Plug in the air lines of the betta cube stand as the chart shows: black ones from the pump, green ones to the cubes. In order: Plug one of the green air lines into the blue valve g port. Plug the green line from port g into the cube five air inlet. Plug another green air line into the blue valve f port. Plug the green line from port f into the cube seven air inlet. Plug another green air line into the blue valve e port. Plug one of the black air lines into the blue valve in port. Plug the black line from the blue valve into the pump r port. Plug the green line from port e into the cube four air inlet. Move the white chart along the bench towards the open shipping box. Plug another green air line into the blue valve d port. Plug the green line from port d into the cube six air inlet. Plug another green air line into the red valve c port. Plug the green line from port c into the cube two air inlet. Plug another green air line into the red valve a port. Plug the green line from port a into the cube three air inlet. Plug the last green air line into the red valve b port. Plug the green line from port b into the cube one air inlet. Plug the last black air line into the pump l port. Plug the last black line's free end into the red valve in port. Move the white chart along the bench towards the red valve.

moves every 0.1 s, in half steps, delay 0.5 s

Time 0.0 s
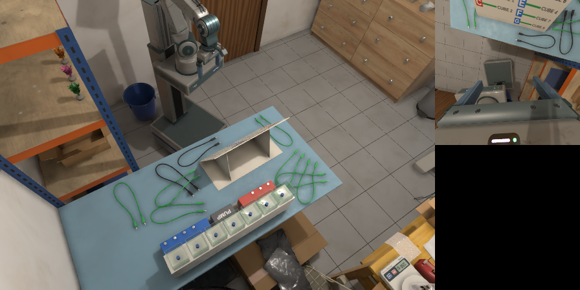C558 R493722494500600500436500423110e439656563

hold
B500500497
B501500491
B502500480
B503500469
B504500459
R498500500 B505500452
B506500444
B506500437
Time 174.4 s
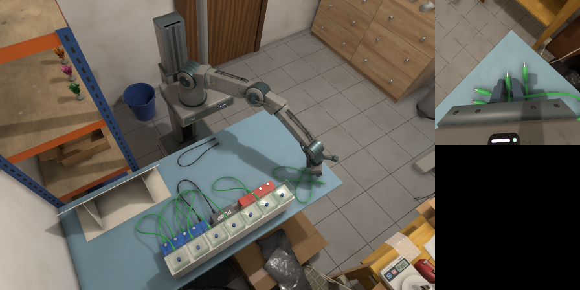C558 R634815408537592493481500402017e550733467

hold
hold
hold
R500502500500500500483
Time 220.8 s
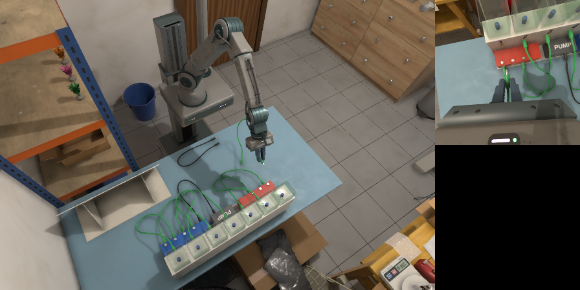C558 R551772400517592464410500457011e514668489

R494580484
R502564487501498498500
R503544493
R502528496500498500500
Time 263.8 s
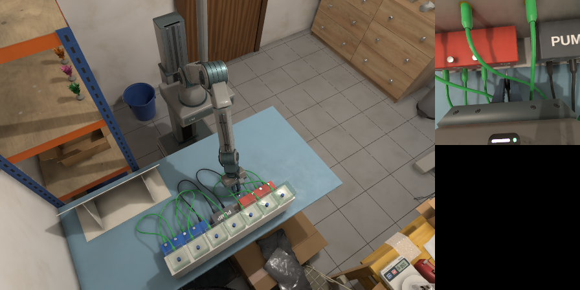C558 R528809379521592466415500448011e499686450

R510498483
R514500480e520512501
R511500481e518510500
R510500483e510508498
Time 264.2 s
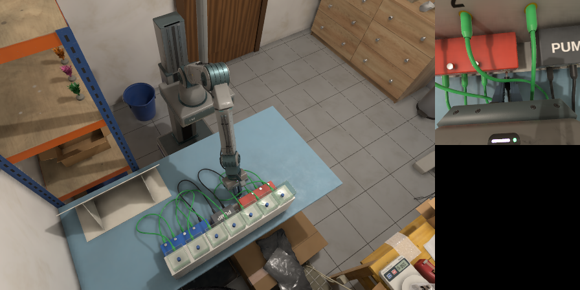C558 R530809376521592467415500448011e501688449

Re499502497
R505500494
R502500496
R498500499498500499500
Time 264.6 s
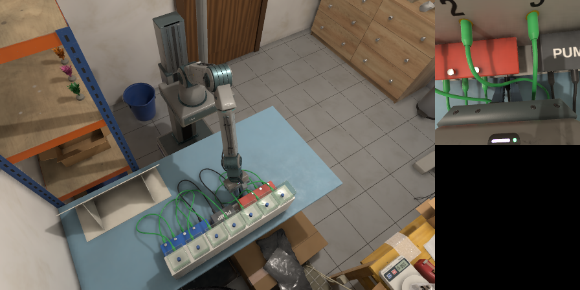C558 R531809374520592468415500448011e505689449

R497500501
hold
hold
hold
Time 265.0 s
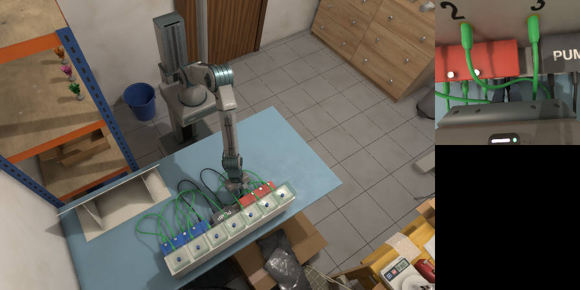C558 R531809374520592467415500448011e504689449

hold
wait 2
R497500501500500500510
R498500499500500500509
hold
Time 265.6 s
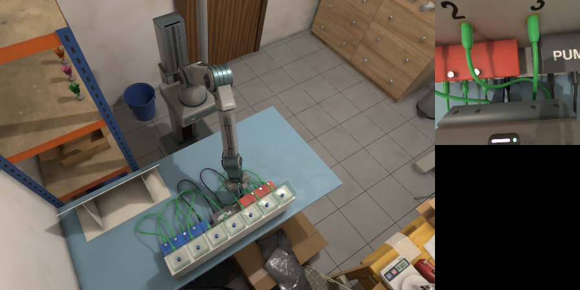C558 R531809374521592467415500448011e504689449

R504500500
hold
hold
hold
R500500500
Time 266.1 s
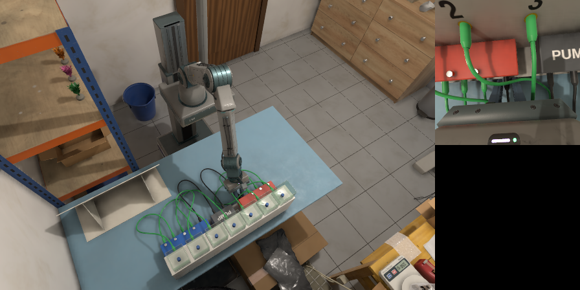C558 R531809374521592467415500448020e503689449

hold
R501500498
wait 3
R496492503
R495484506
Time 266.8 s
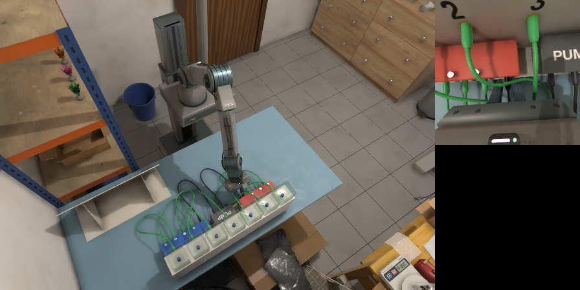C558 R531809374521592467415500448020e504689449

R492466512
R490450517
R484432523500502500500
R477424529502506501500
R467416531502516501500
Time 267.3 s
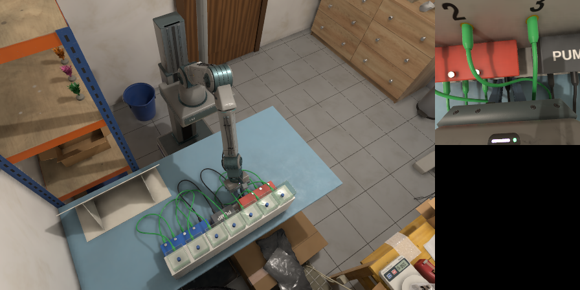C558 R531808374521592467415500448020e503688450

R451412532500530500500
R434408535500544500500
R421406535499554502503
R415408534501560503500
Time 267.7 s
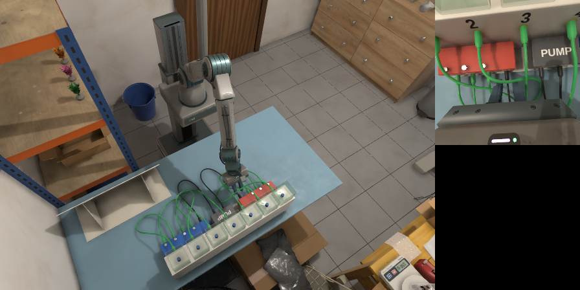C558 R527795379520592466414500450020e501678459

R410414530502562505504
R404426516503560512500
R399436502507560519504
R393446491510558525500e563534493
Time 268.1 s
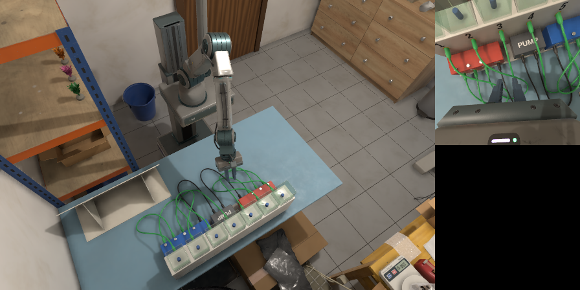C558 R515776386510592462403500476023e502667477

R390452485513558528504
R391456483517558528500
R391456483521558526504
R392456485522558524500
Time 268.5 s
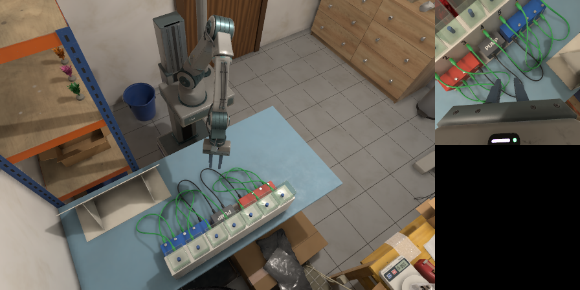C558 R495760390487593465402494519031e507664488

R395456487524556520500
R398464482523550518500
R397474475519540511500
R397492466513526506500
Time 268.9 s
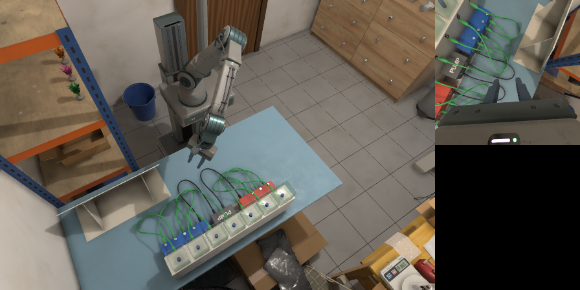C558 R472750387459590487421472555039e517675477

R394504458507514503500
R395514451e428548428
R396518448
R400520450
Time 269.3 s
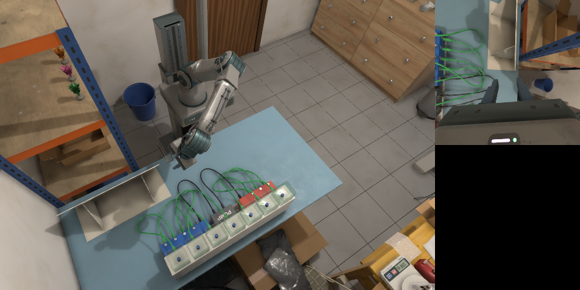C558 R451742383449584518449454573039e512688455

R403522453
R414524463
R425526471
R436526476
